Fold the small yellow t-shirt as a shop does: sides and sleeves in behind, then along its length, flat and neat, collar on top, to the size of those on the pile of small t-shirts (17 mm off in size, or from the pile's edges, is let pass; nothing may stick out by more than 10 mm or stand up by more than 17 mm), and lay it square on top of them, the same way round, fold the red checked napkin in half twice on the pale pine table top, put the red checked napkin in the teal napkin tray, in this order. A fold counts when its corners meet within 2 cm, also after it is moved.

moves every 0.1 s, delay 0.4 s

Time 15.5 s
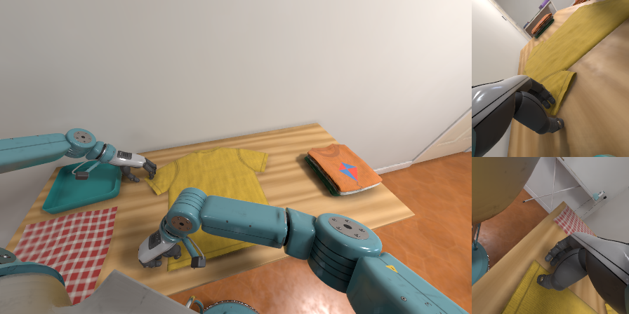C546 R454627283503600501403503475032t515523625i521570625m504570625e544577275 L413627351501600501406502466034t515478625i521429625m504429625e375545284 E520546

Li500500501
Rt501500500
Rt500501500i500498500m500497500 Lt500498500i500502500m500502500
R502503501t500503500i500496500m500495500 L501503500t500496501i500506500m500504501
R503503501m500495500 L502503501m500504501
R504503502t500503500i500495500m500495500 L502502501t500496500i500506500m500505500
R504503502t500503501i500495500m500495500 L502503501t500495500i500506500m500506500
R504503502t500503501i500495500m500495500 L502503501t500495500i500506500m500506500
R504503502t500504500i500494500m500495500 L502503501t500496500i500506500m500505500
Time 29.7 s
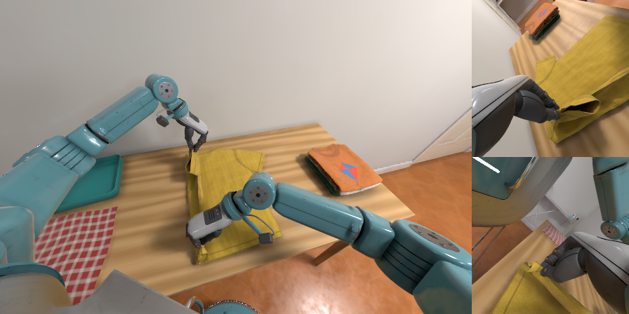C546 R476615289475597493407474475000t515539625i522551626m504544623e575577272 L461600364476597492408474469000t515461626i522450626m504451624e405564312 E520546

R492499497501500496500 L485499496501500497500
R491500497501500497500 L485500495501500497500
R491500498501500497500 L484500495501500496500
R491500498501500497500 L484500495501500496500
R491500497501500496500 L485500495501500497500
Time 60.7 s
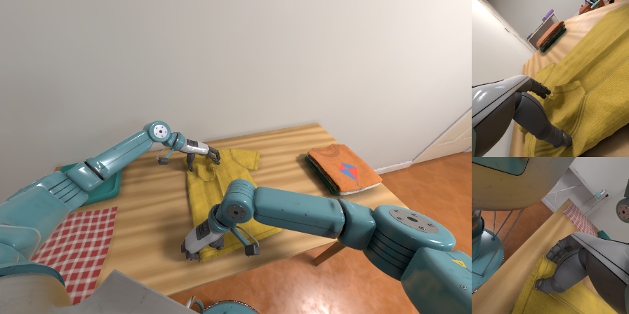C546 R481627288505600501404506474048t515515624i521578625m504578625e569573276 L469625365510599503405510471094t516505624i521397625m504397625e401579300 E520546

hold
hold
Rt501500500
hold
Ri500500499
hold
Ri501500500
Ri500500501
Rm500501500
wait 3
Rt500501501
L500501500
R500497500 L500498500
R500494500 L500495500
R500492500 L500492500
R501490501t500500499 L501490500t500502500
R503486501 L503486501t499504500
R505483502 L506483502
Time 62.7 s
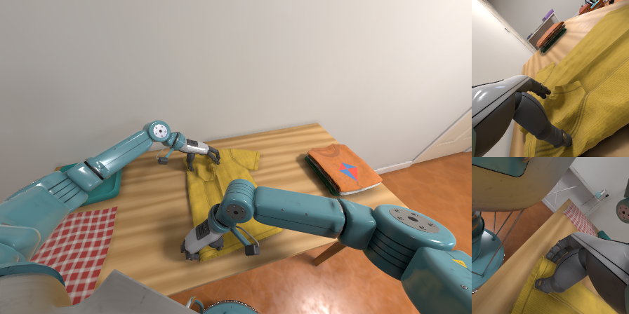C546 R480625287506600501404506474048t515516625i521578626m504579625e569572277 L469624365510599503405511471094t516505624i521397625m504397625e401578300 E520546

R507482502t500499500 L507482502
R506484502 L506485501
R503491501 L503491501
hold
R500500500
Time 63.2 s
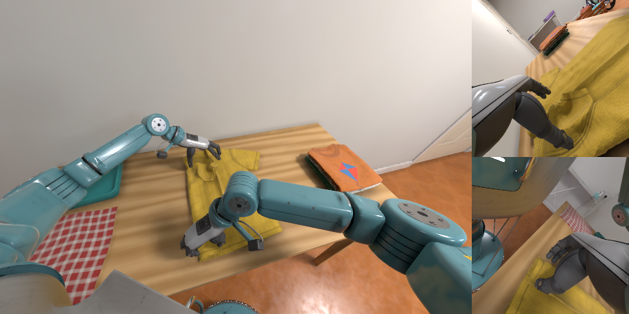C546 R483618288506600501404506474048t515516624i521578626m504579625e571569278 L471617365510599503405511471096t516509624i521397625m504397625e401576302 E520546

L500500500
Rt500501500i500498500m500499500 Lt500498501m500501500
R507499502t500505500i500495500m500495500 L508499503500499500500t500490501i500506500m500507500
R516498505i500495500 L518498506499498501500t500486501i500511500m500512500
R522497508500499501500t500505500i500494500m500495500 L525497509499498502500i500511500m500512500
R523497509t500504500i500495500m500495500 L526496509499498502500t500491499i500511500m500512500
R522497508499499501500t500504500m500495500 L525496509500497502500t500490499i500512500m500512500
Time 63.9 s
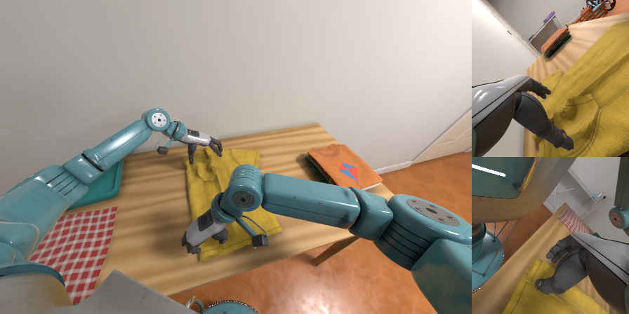C546 R483615289506600501404506474048t515515624i521577626m504578625e573568278 L472614366510599503405511471096t515509624i521397625m504397625e402576303 E520546

R522497508t499500500m499500500 L525497509500497502500t500488500i500511500m500512500
R523497508500500501500t500509498i500493498m500498499 L526497509499497502500t500488500i500511500m500512500
R523497508500500501500t500502500i500499500m500499500 L526497509499497502500t500489500i500512500m500512500
R522497508500499501500t501507499i500496499m500497500 L525496509500497502500t500491500i500505500m500505500
R522498508t500498501i500504501m500500501 L525497509500498502500t500498500i500506500m500505500
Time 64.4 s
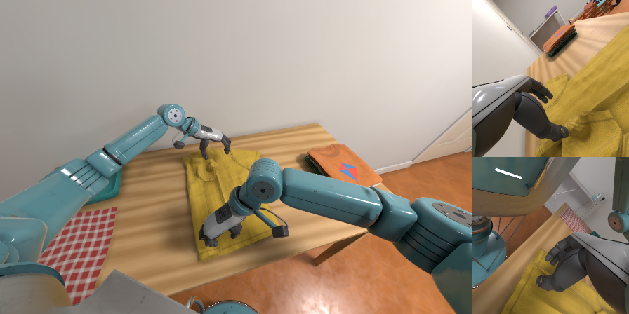C546 R495614292504600501404504473033t515522624i521570626m504570625e582567275 L484613370507600502406508467059t516490624i521416626m504417625e414577310 E520546

R523498508499499501500 L526497509500498502500t500498500
R523497508 L526497509499497502500t500497499i500505499
R522497508500500501500i500501500 L525496510499497502500t499500500i500501500
R522497509500500501500e514494494 L525497510500497502500t500497500i500503500m500501500
R522501509500499501500 L525501509500497502500t500500501i500499500m500499500
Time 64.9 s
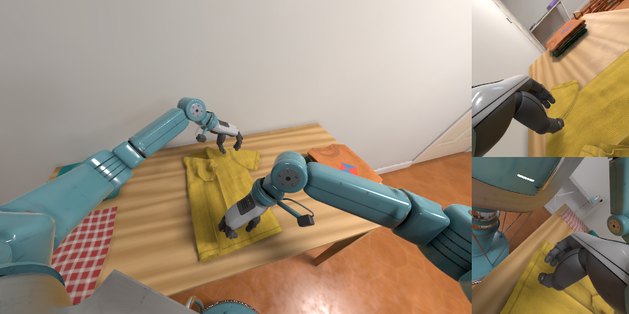C546 R506612297502600501404502472027t515527624i521567625m504569625e590566272 L497611375503600501407503462034t516478624i521429626m504429625e427575316 E520546

R522506509 L523507508t500499500m500499500
R521509508499499500500 L522510508500498500500
R521510508499499501500 L522511508500497500500
R521510508500498501500 L523511507500497501500m500501500
R522510508 L523511508500498501500
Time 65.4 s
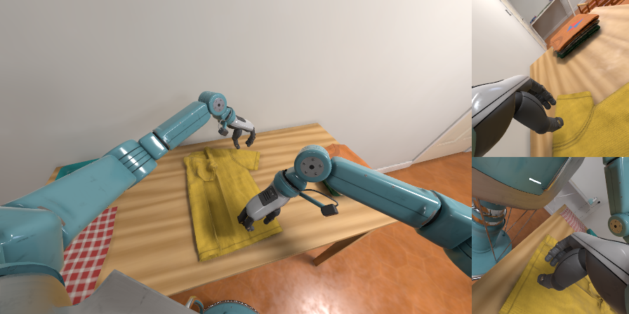C546 R518612301500600500404500471030t515525625i521569625m504570626e597565268 L511611380500600499409499458029t515475625i521432625m504431625e442572320 E520546

R521509509500499500500 L522511508500498501500
R521510509500499500500 L522511508500498500500
R515507506 L516508506500498500500
hold
R501500500500500500500
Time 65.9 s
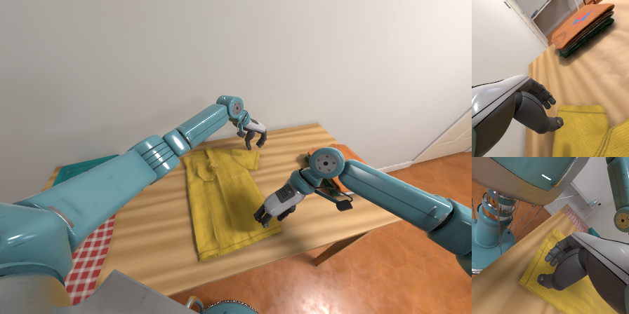C546 R530617306499600500405499469030t515525625i521569625m504570626e600567265 L523617384498600498411498454030t515475624i521431625m504431625e457568320 E520546

hold
hold
R500504500 L500505500
R500508501 L499509501501500501500
R500511501 L499511501
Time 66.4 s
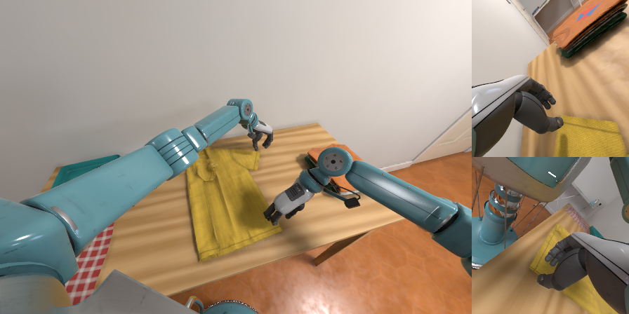C546 R534619307498600500405498468030t515525625i521569625m504570626e601567264 L527619386498600498412498452030t515475624i521431625m504431625e464565319 E520546

R500511501 L500510501
R500510500 L500510501
R501509500 L499509501
R501506501 L499506500
R500502501499500500500
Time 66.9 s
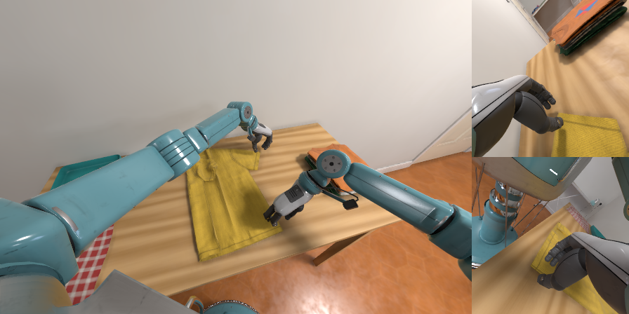C546 R535622308498600500405498468030t515525625i521569625m504570626e600569264 L527623386497600499412497452030t515475624i521431625m504431625e466565319 E520546

R500500500
hold
hold
R500501500 L500501500
R500502500 L500503500
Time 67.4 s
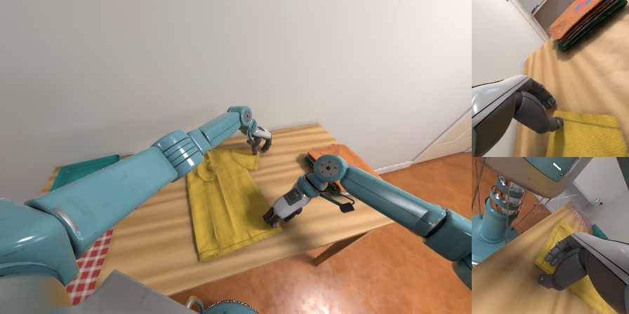C546 R535626308498600499405498468030t515525625i521569625m504570626e599570264 L527626386498600499412498452030t515475624i521431625m504431625e468565318 E520546

R500503500 L500503500
R500504500 L500503500
R500504500 L500504500
R500504500 L500505500
R500505500 L500506500
R500504500500500500500
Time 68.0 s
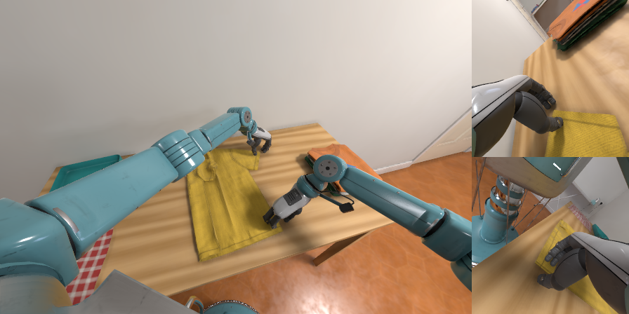C546 R535627308498600499405498468030t515525625i521569625m504569625e599571263 L527627386498600499412498452030t515475624i521431625m504431625e468564318 E520546

Lm500499500
hold
Li501499501
hold
hold
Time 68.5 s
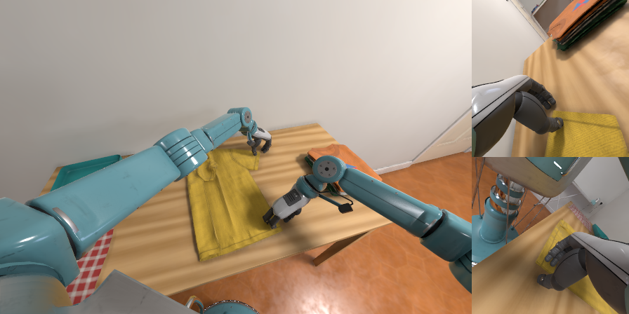C546 R535627308498600499405498468030t515524625i521569625m504569625e599571264 L527627387498600500412498452030t515476624i521432625m504430625e470563318 E520546

Rt500506500i500496500m500495500 Lt500495500i500504500m500505500
L499505499i500505500
Ri500495500m500495500 Lt500495500i500505500m500505500
Rt500507499i500495500m500495500 Lt500495500i500506500m500505500
R500503500i500496500m500495500 Lt500495500i500506500m500505500
Rt500506499i500495500m500495500 Lt500495500i500506500m500505500
Rt500504500i500495500m500495500 Lt500495500i500507500m500505500
Rt500503500i500495500m500495500 L499505500t500494500i500507500m500505500
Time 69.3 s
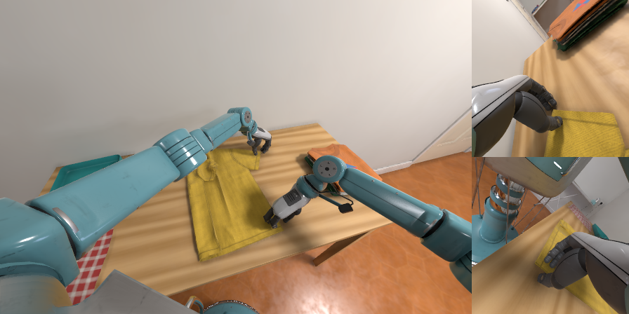C546 R535627308498600499405498468022t515527625i521564625m504564625e599571264 L527627386498600499412498452022t515473624i521436626m504436625e469564318 E520546

Rt500503500i500495500m500495500 Lt501494500i500507500m500505500
Rt500504500i500495500m500495500 Lt500493500i500507499m500505500
Ri500495500m500495500 Lt500498499i500508498m500505500
Rt499504500i500495500m500495500 L500505500m500505500
R502504500t499504500i500495499m500495500 Lm500506500
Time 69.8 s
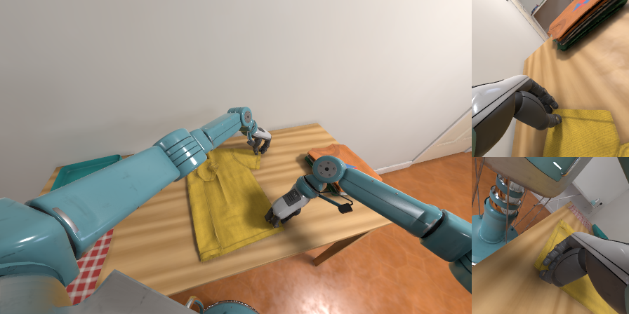C546 R534627308498600499405498468007t516535624i521557625m504556625e599571264 L527627386498600499412497452008t515467625i521446626m504444625e470564318 E520546

Rt500504500i500494499m500495500 L500504500t501497499i500499500m500500499
Rt500505500 Lt502483495i498507497m500503497
Rt500506500 Lt504470488i497516492m500507495
Rt500507499 L500504500t505464481i497522487m501511493
Rt500507499 L500504500t506468483i497523487m501509495
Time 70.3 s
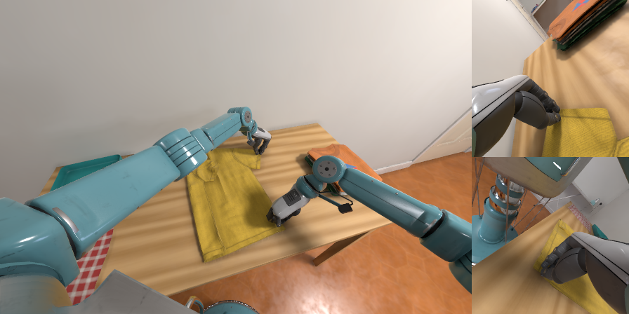C546 R534627308498600499405497468000t515539625i521550625m504549625e599571264 L527627386497600499412497452000t514466624i521453624m504451626e470564318 E520546

Rt502516494i499490496m500495498 L499504500
Rt504529486i497481491m501490495 L499504500
Rt506539477i496474486m501487492 L499505500m501509495
R501504500 Li496522487
Rt506535480 Lt507471484
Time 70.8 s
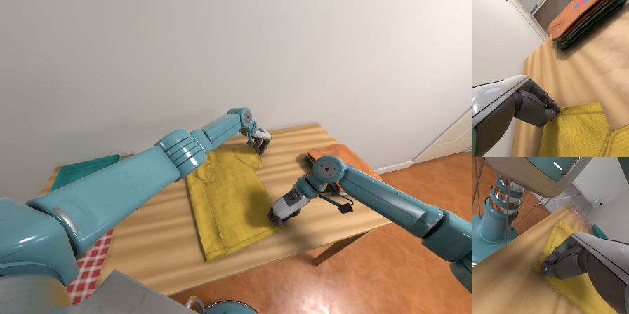C546 R534627308498600499405498468000t514541626i522550626m504548625e599571263 L527627386498600499412498452000t512455621i521454624m503453623e469564318 E520546

R501504500
Ri496475486 Lm498510494
hold
hold
Li496523487m500511494
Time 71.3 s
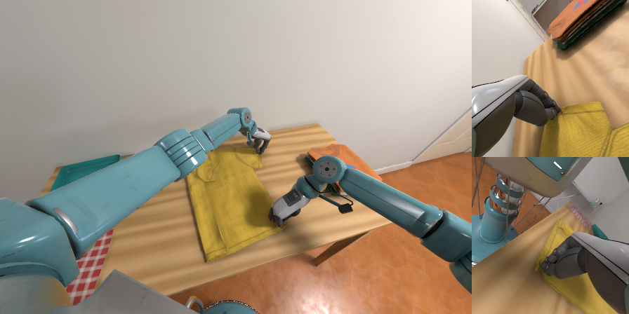C546 R535627308498600499405498468000t514547623i522549625m505545624e599571264 L527627387498600500412498452000t514455622i522454624m507453624e470564318 E520546

hold
R501505500
Lt507471484i496522487
R501504500 L499506499
hold
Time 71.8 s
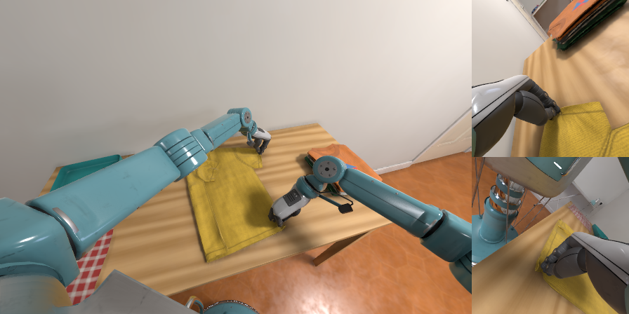C546 R535627308498600499405498468000t514547623i522549625m505545624e599571264 L527627387498600500412498452000t513454622i521455624m505453624e470564318 E520546

hold
hold
L499505500
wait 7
R501500500 L500501499
R501496500 L500497499
R501492500 L499493500
R500490500 L499491499
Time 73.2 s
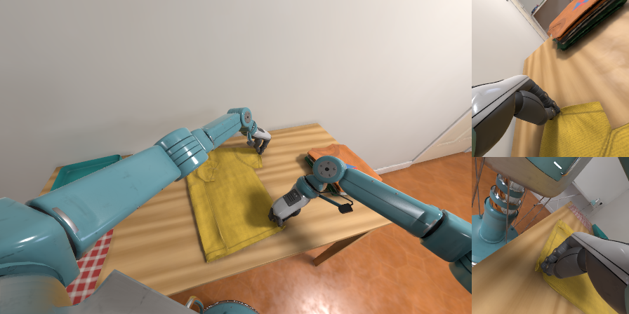C546 R534627308498600499405498468000t514547623i522549625m505545624e599571264 L527627387498600500412498452000t513454622i521455624m505453624e470563318 E520546

L500494499
R500498500
hold
Rt501496501i499502500m499505501
hold
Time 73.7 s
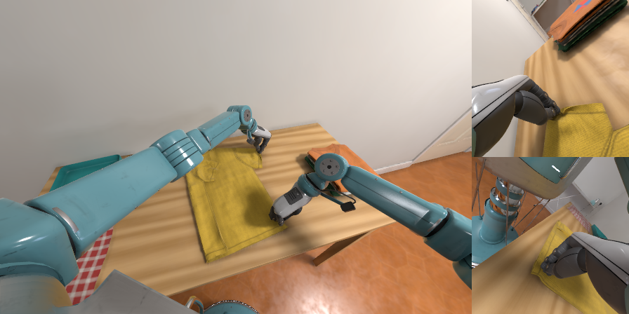C546 R535624308498600499405498468000t514547623i522549625m505545624e600570263 L527624386498600499412497452000t513454622i521455624m505452624e466565319 E520546

Rt501497501 Lt506476487i497516491m500508495
Rt503517493i498485494m500497498
Rt503519491i498484493m501495497 Lt505480490i498513493m500506496
Rt502510495i499490496m500498499 Lt504488494i499508496m501503498
Rt501503498i501494498m500501500 Lt503490495i500507497
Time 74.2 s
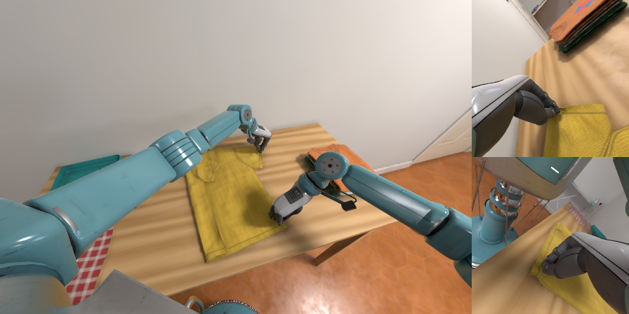C546 R535623308498600499405498468000t515545624i521553626m504548625e600570263 L527624386498600499412497452000t513454622i521455624m505452624e467565319 E520546

Rt501498500i502497499m499503501 Lt502498498i501502499m501500500
Ri501497499 Lt500506501i499496501m500498501
Rt500499499 Li499496501m499498501
R500500501t500495500i500502500m499506501 L500500501500499500500t499509502i500493503m499493502
R500500502500499500500t500484501i501513501m499513501 L500499501500498500500t499517502i502485503m499487502
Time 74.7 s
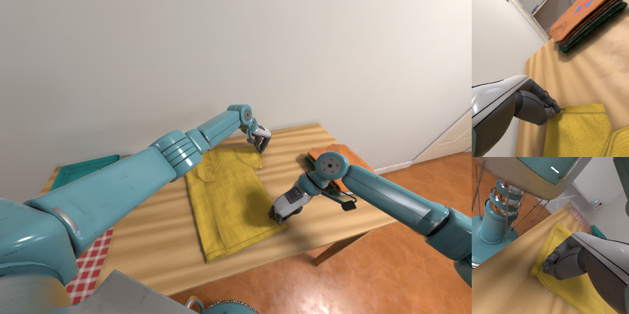C546 R535623308498600499405498468000t514545623i522553626m504549624e600570263 L527624386498600499412497452000t514453621i524454624m504451624e467565319 E520546

R501500502t500478501i502521501m499521502 L500499501500497500500t500522502i500479502m499479502
R501500502t500481500i500519500m501518500 L499500502500497500500i499483500m500485500
R501499502500499500500t500489500i499510499 L499499502500497500500i499488499m501489499
Ri498503499m501504499 L500499502500497500500t501503500i498495499
R500500501 L500499501500497500500
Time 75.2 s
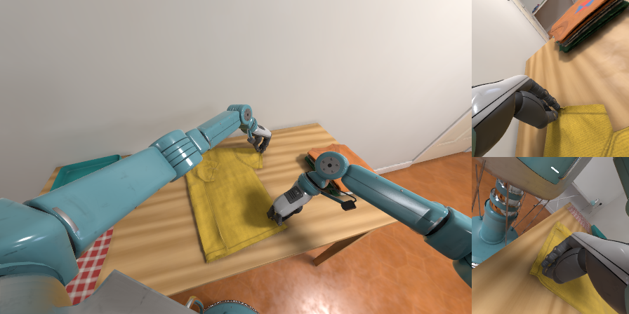C546 R535623308498600499406498467008t514535624i523559626m502558626e599569264 L527624386498600499413497450010t513466623i524442627m502442627e466565319 E520546

R500500502 L500499501500497500500i499500499
R500500502500499500500t501501500m500499500 L499499501500497500500
R500499502 L500499502500498500500t501499500i499501499m501501499
Rt501501501i500499500m501499500 L500499502500498500500t501499501
R501500502501499500500 L501499501500497500500
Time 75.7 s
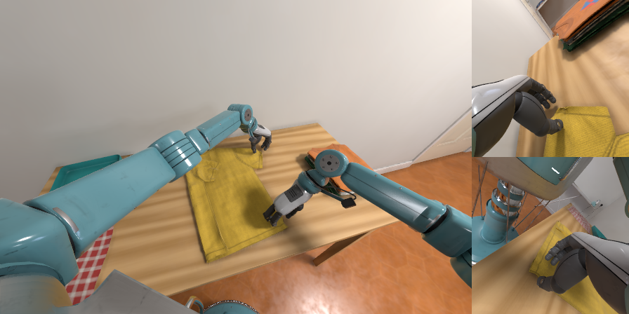C546 R535623309498600499406498466038t514520624i522573626m503573625e599569264 L527623387498600499416497445037t514479624i522427626m503427626e466566319 E520546

R501500502 L500499501500497500500
L499500502500497500500
hold
R500500501 L500500500
hold
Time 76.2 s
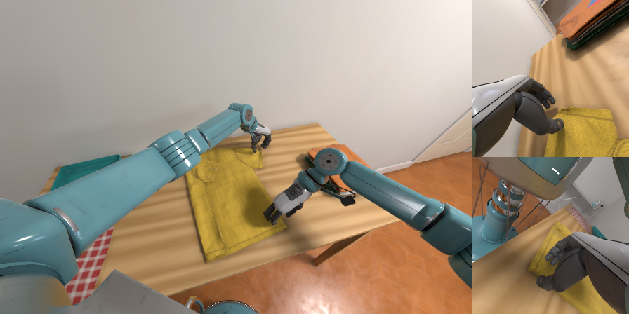C546 R535623310498600500406498465036t515521625i522572626m504572625e598569265 L527623388498600499419497442035t514478624i521428625m504428625e466566319 E520546

hold
L500500500
L500500498500501500500
R500502500 L498502495500503500500
R500503500499500501500 L497503492500504500500
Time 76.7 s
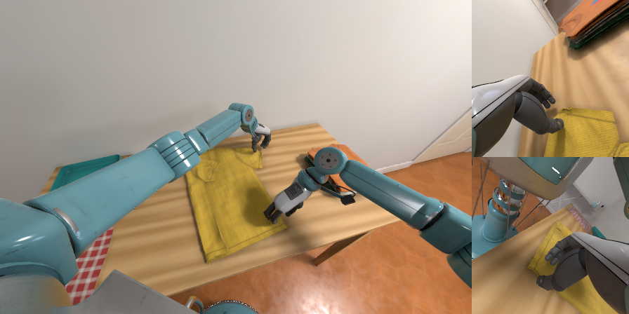C546 R535623310498600500407498464035t515522625i522572626m504572625e598569265 L526623388498600499420497440035t515478625i521428625m504428625e465566319 E520546

R500503500 L496504491499505500500
R500503501 L497504492499504500500
R500506501 L499506496
R500506500 L500506499
R500504500
L500501500
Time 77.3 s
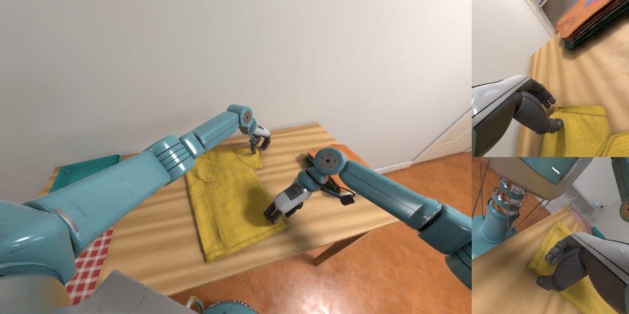C546 R535624310497600499407497464035t515522625i522572626m504572625e597570265 L525624385498600498417497445035t515478625i521428625m504428625e461569318 E520546

R500500500
hold
hold
R500501500 L500501500
R500503500 L500503500
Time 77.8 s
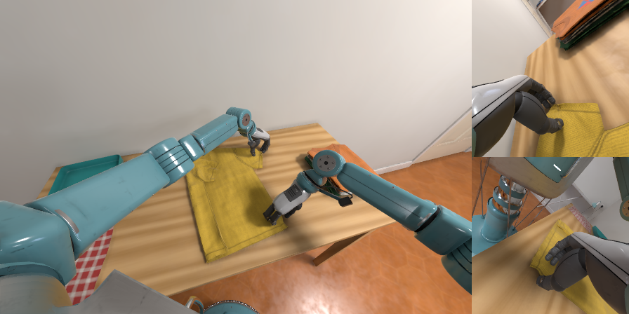C546 R535626311497600499407497465035t515522625i522572626m504572625e597570265 L525626384498600498416497446035t515478625i521428625m504428625e461570318 E520546

R500504500 L500504500
R500504500 L500504500
R500504500 L499505500
R500505500i499500500
Lt501500500
R500504499m499500500
Li500499501
